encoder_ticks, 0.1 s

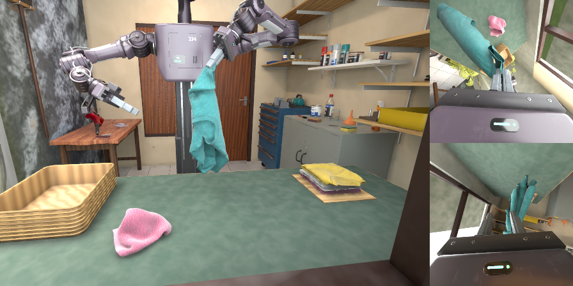R joints 29 72 -41 104 -39 26 27, 509 -195 361, 32 82 -47, -93 18 -32, 38. L joints 102 58 -87 115 -56 16 28, 504 78 510, 26 -61 -75, 70 -41 58, 3. Torso joints 936. Base. Camera 1298 -14 453, -95 13 -27, 13 99 0
2375,2866,1581,3233,1602,2349,2356,38,3206,2709,1056,3354,1405,2225,2367,3,936,0,0,2048

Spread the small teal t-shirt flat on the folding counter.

2385,2850,1576,3213,1581,2381,2355,40,3216,2701,1049,3352,1391,2226,2305,5,936,0,0,2048
